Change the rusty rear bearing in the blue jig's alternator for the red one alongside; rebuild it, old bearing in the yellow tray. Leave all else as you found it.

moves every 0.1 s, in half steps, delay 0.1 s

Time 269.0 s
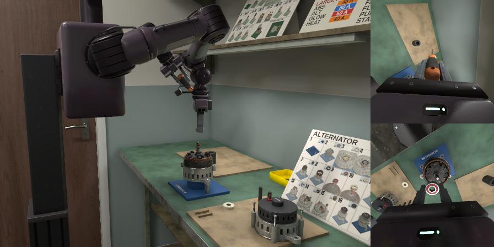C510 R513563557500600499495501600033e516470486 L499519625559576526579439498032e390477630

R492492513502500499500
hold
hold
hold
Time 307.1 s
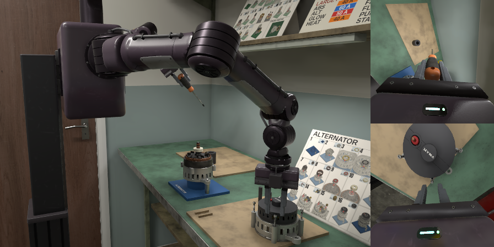C510 R560600452500600500593500464028e511492410 L499519624559576526579439497032e390477630

hold
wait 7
R498510501e510498510
R499524503e514504517
R501534504
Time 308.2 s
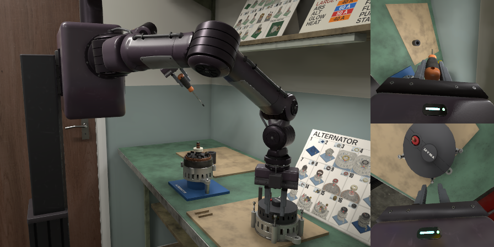C510 R560600452500600500593500464028e512492411 L499519624559576526579439497032e390477630

R501544504
R502556503e510532522
R501562502
R499554498
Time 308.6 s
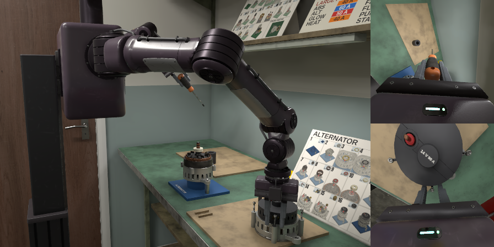C510 R561611453500600500593500464028e514497415 L499519624559576526579439498032e390477630

R498542501
R497530499
R497520499
R497510499
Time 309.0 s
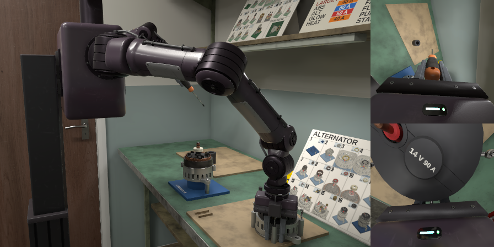C510 R561621453500600500593500464028e516502419 L500519624559576526579439497032e390477630

hold
hold
R499498498500500500492
hold
R497498499
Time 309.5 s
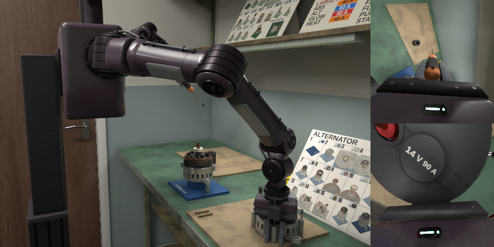C510 R561623453500600500593500464028e516503419 L499519624559576526579439498032e390477630

hold
hold
R499498503
R502498506502500499480
hold
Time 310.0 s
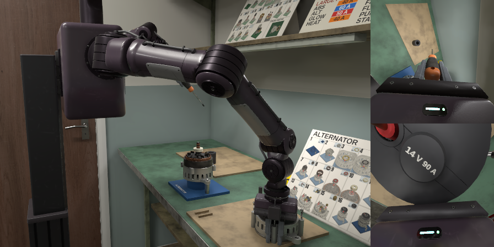C510 R561623453500600500593500464020e517503419 L499519624559576526579439498032e390477630

hold
R499498503500500500500
hold
hold
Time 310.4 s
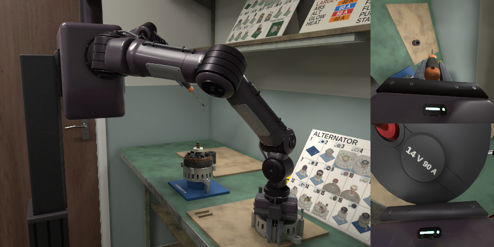C510 R561623454500600500593500464015e517503420 L499518624559576526579439497032e390477630

R499494503502500499500
R499490503
R499484503503500498500
R499478503
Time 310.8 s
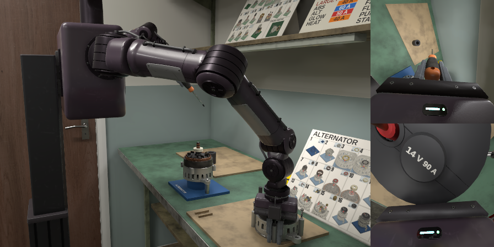C510 R561622454500600500593500464015e517503419 L500519624559576526579439497032e390477630

R498472501506500498500
R497464502
R497444502
R496432505
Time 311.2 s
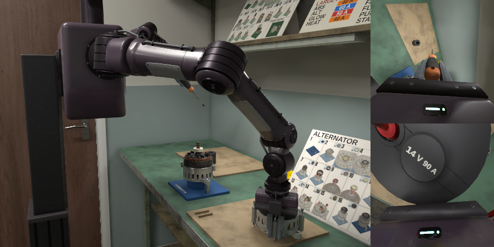C510 R561618454500600501593500464015e516501417 L500519624559576526579439497032e389477630

R493422512
R486414519e488466479
R479412534e491464484
R470418545
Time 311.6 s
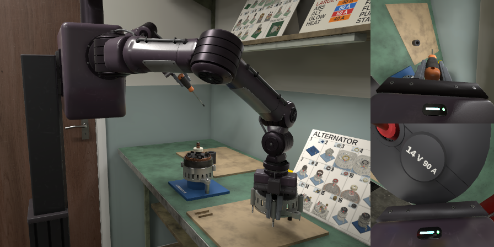C510 R560603456500600501593500464015e513494412 L500519624559576526579439497032e390477630

R463426559
R456432571
R450438580
R447442582
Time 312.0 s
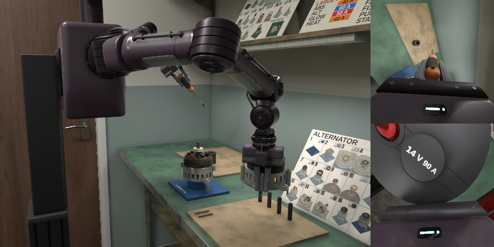C510 R554589466500600501593500464015e512490412 L500519624559576526579439497032e389477630

R447444585e522480539
R447446585e523462547
R446446583e521450556
R446444583e518452558
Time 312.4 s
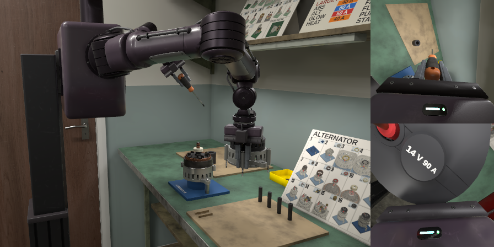C510 R542576486500600500593500464015e517484420 L500519624559576526579439498032e390477630

R446444583e514450563
R447446582e510448564
R447448582e507458568
R446450583e502456574
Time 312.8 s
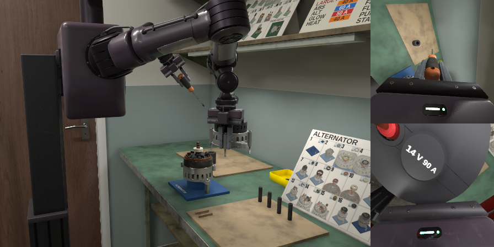C510 R530565505500600500593500464015e521473435 L499519624559576526579439498032e390477630

R444456584e497458577
R445462586e497474580
R444476584506500498500e498490582
R447492582e496500583
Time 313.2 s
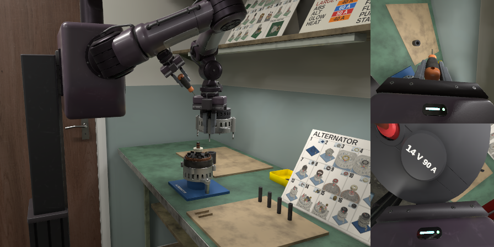C510 R518557524500600500593500464015e521464453 L499519624559576526579439498032e390477630

R452516572e497514577
R460534559e497526570
R472544544e498528554
R481544530e498528543
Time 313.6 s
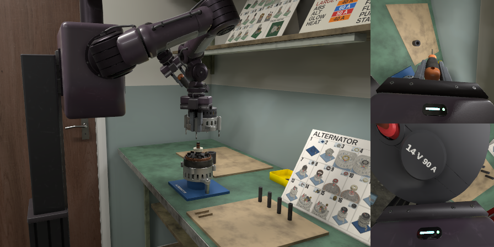C510 R508561540500600500593500464015e520466471 L499519625559576526579439498032e390477630

R489538512
R495528503
R499512498
R499500496
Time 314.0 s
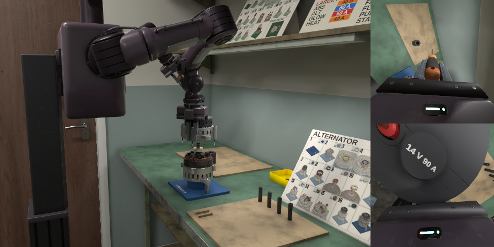C510 R505570545500600500593500464015e520472477 L499519625559576526579439498032e390477630

hold
hold
R499494498505500497500
hold
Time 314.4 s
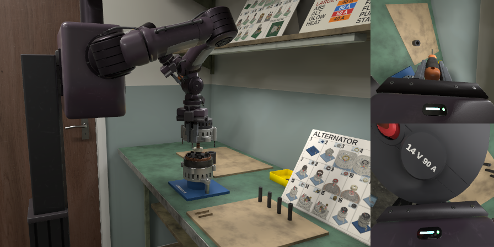C510 R505572545500600501593500464015e520472477 L499519624559576526579439498032e390477630

hold
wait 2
R499492498506500498500
hold
hold
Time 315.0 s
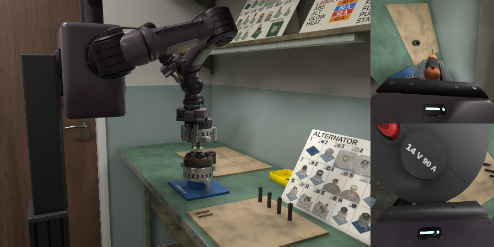C510 R505572545501600502593500464015e520472477 L499519624559576526579439498032e390477630

hold
R499500498
R499506498
R499514498
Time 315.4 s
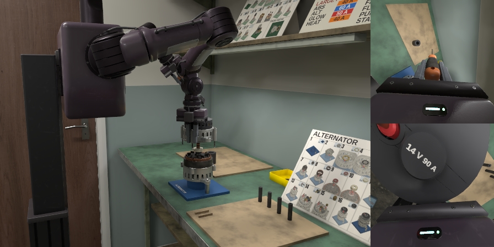C510 R505572545501600502593500464015e520473477 L499519624559576526579439498032e390477630

R499518498
R499526498
R499530498503498498500
R499528498
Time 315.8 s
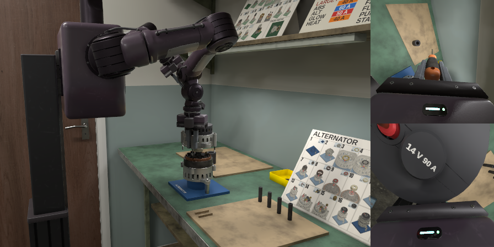C510 R505579545501600502593500464015e521476478 L499519624559576526579439498032e390477630

R499522498e496512515
R499516498
R498508497
R499500498
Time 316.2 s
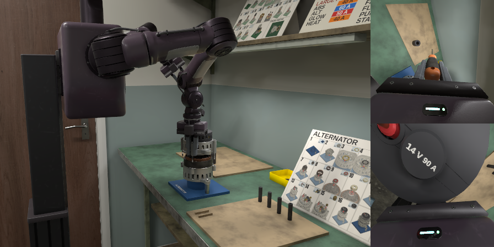C510 R505585545501600501593500465015e521479481 L499519624559576526579439498032e390477630

hold
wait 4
R501492497
hold
hold
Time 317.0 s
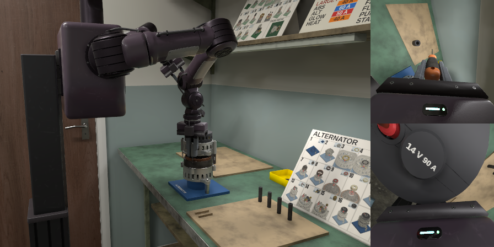C510 R505585545501600501593500465015e521480481 L499519624559576526579439498032e390477630

hold
R499496498
R499500498
R499504498
R499504498
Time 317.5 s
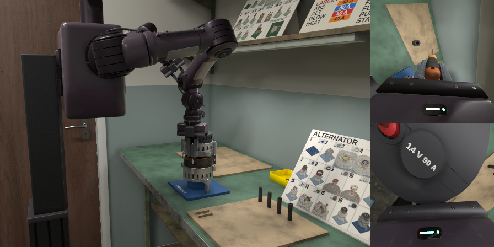C510 R505586545501600501593500464015e521480481 L499519624559576526579439498032e390477630

R498504497
R496504498
R496504498
R499504498
